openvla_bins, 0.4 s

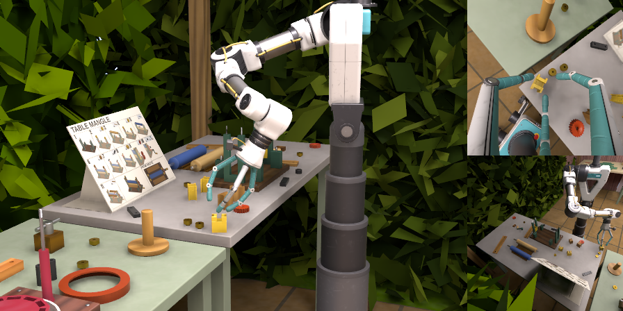R -39 138 1805, -52 83 20, -1 -24 97, 55, tips 0 -34 199, 29 17 199, -29 17 199. Base. Camera 634, -1 -97 -24

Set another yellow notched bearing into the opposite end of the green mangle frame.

128 136 130 128 128 128 81 128 128 128 128 128 128 128 128 128 128 128 128
